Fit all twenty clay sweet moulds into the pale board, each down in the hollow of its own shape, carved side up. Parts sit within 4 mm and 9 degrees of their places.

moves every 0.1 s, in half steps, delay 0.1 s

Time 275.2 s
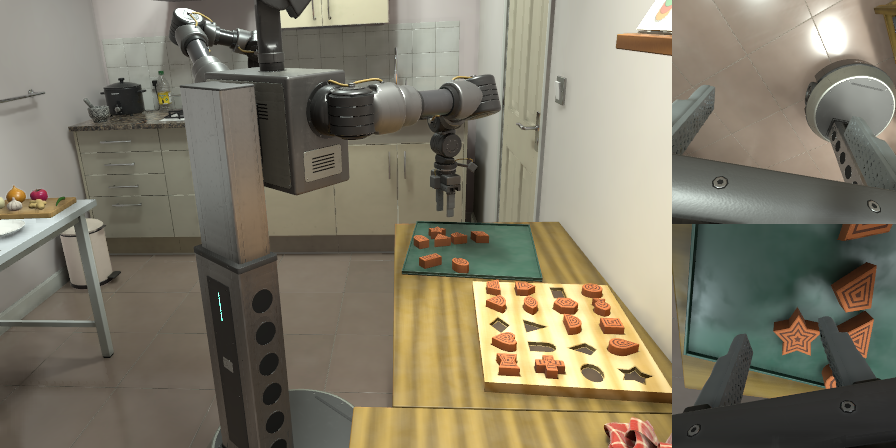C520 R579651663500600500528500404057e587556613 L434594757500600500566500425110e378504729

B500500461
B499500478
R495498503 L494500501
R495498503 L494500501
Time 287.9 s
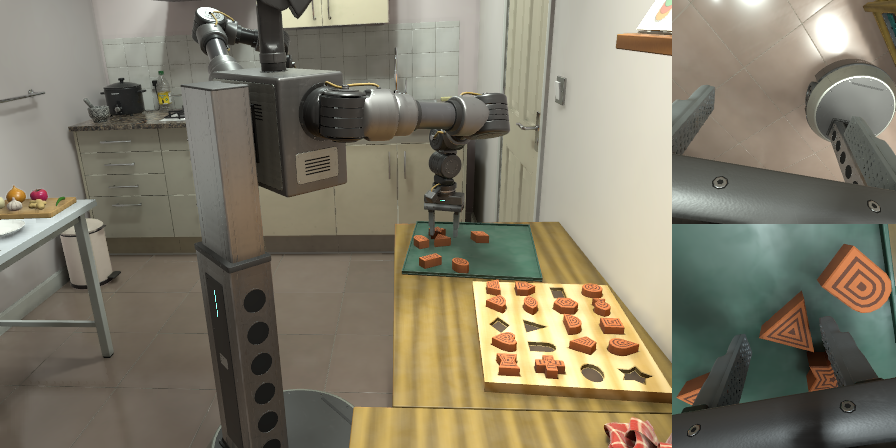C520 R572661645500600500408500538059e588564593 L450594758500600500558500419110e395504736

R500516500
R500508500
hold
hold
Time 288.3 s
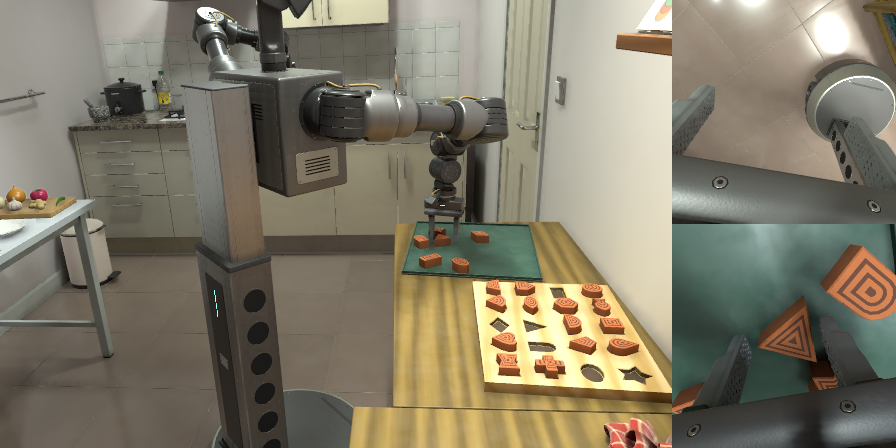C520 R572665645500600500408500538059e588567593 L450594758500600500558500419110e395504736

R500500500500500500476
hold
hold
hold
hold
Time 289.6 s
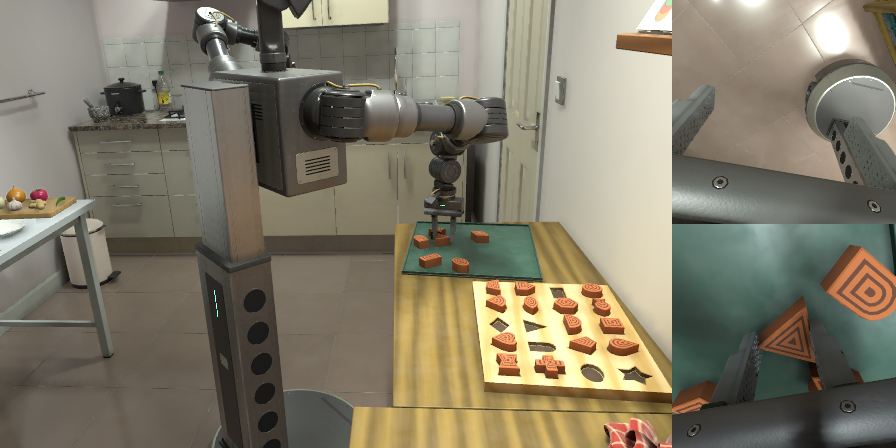C520 R572664645500600500408500538040e588567593 L450594758500600500558500419110e395504736

R500450498
R503456484
R506468465
R513480439500498502500e521478447
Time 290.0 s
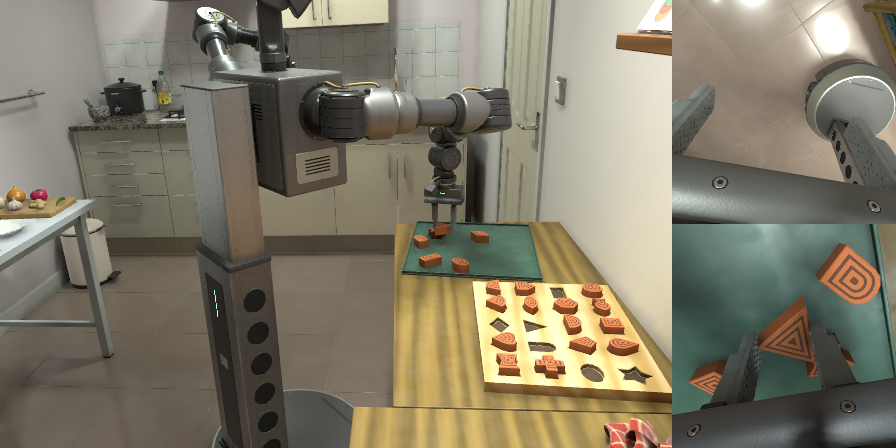C520 R573654644501600500408501538040e590561591 L450594758500600500558500419110e395504736

R518486420500496502500
R519492402500494502500
R520494394500494500500
R521498390500494500500
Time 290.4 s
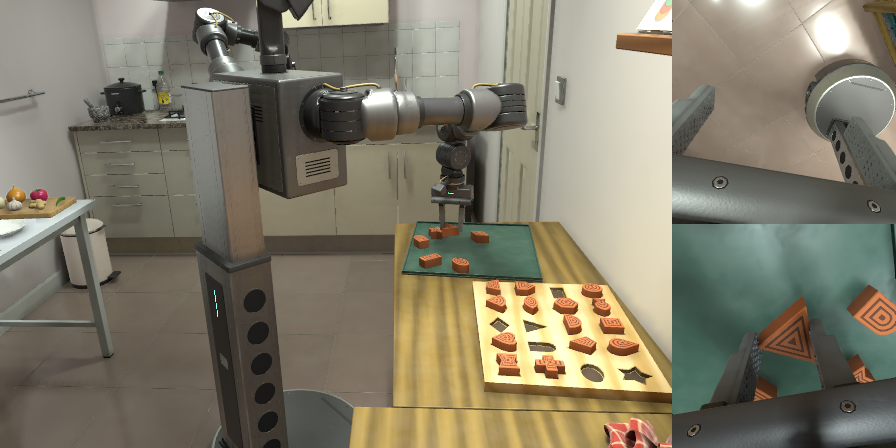C520 R576651628500600500407500536040e595557575 L450594758500600500558500419110e395505736

R521500388498494500500e507492392
R521500390498496500500e501492391
R523500390500496500500e493492387
R521502390500494500500
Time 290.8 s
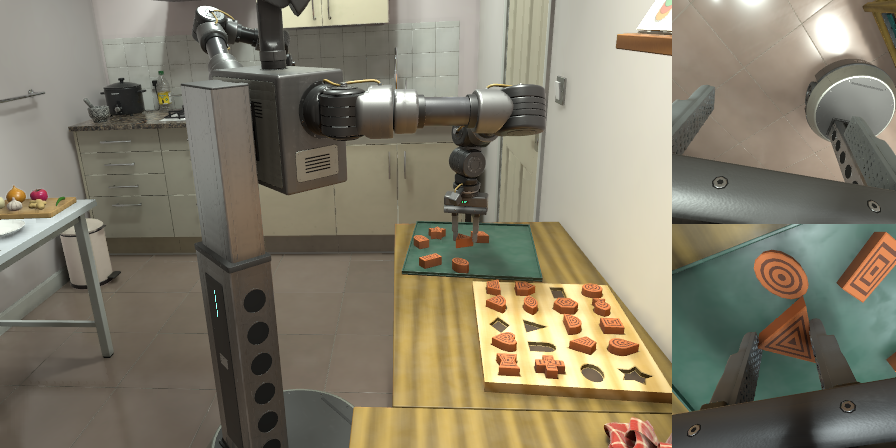C520 R581650604500600500405500532040e596556552 L450593758500600500558500419110e395503737

R523498390500494500500
R521500390498496500500
R522500388498496500500
R523500390500494500500
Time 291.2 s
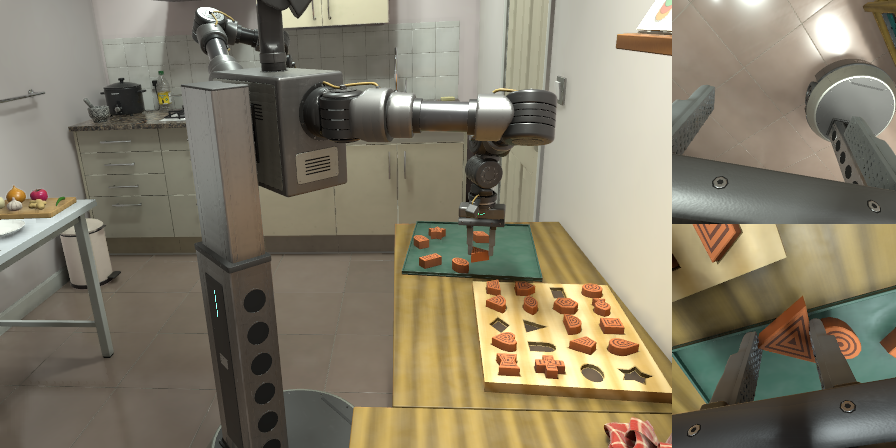C520 R585651580500600500404500528040e592555526 L450594758500600500558500419110e395504736

R523498392500494500500
R521498392500494500500
R521500390500494500500
R521500390498496500500
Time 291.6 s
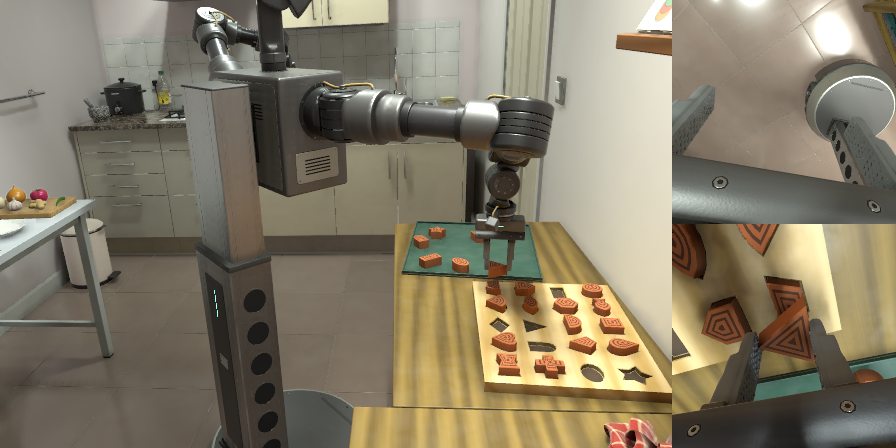C520 R590651557500600501403500524040e580556503 L450594758500600500558500419110e395504736

R521500390498496500500
R523502390500494500500
R523504392500494500500
R518508406
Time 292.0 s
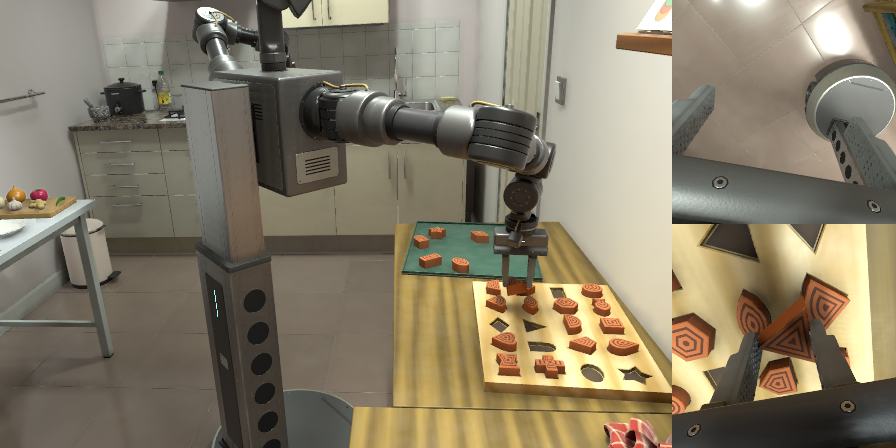C520 R595651533500600500402499520040e566556486 L450594758500600500558500419110e395504736

R515512423498496498500
R511516447
R505518470498498500500
R502512488
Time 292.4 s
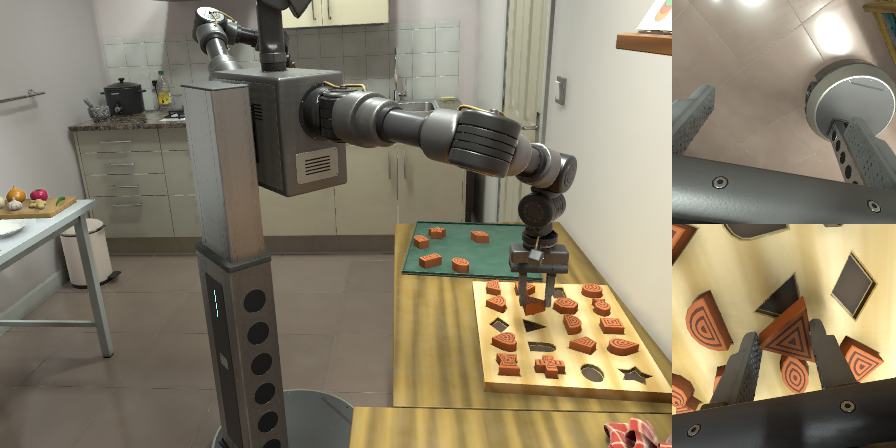C520 R598653516500600500402500518040e558557480 L450594758500600500558500419110e395504736

hold
R500500500
hold
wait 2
R500514500
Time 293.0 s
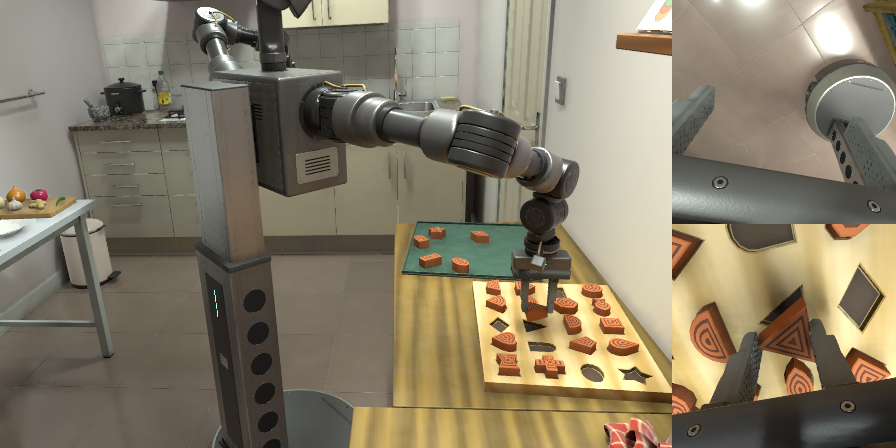C520 R599655514500600500401500517040e558557480 L450594758500600500558500419110e395504736

R500528500
R500530500
R500526500
R500518500
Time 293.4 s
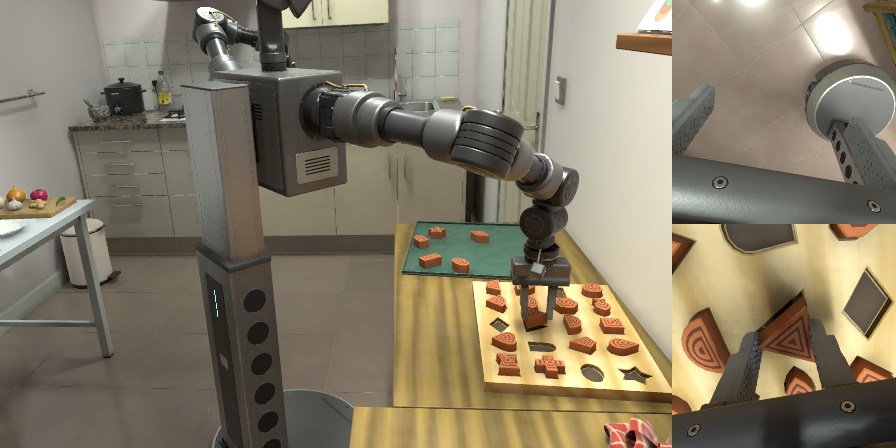C520 R599660514500600500401500517040e560557481 L450594758500600500558500419110e395504736

R498512500
R498506500
hold
hold
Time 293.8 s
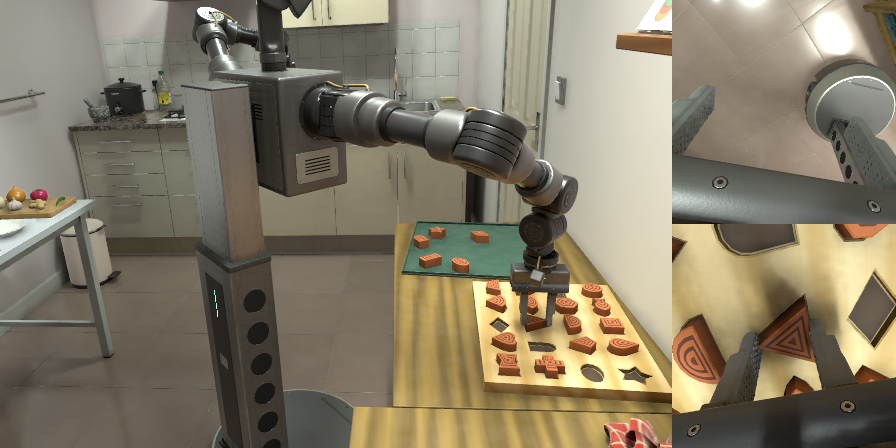C520 R598663514500600500401500517040e561558482 L450594758500600500558500419110e395504736

R500500500502500500512
hold
hold
hold
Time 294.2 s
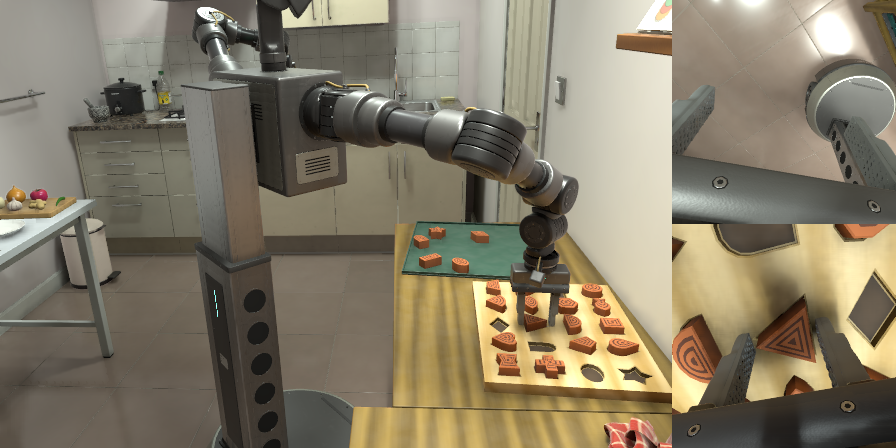C520 R598663514500600501401500517052e561558482 L450594758500600500558500419110e395504736

R500488500
R500468500
R499456508500498500500
R494454521498496500500
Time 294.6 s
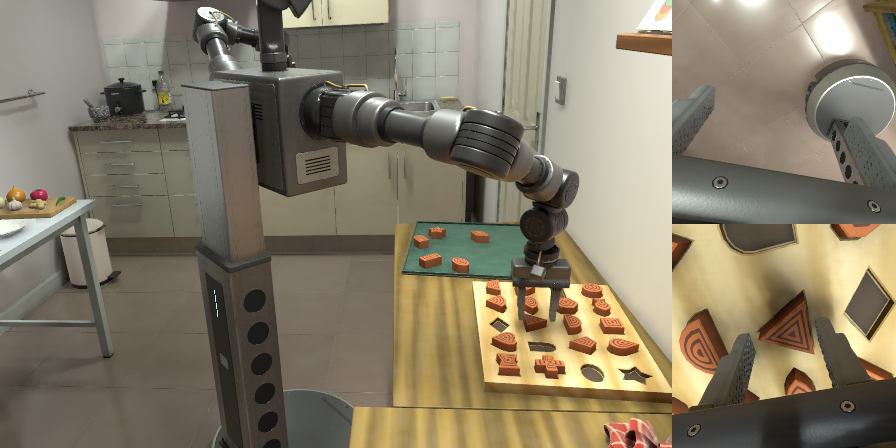C520 R599659515500600501401500517052e560557481 L450594758500600500558500419110e395504736

R489464541498492500500
R483476562500488500500
R480484580500482502500
R476490591500480502500
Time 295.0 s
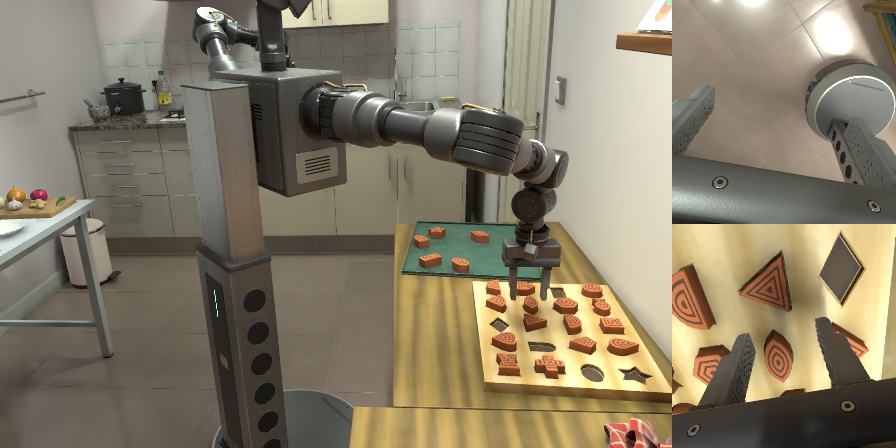C520 R596652525501600500400501510052e560556481 L450594758500600500558500419110e395504736

R473496597500480500500e554494550 Le500500500
R473500599500480500500
R475498599502480500500
R473500599502480502500
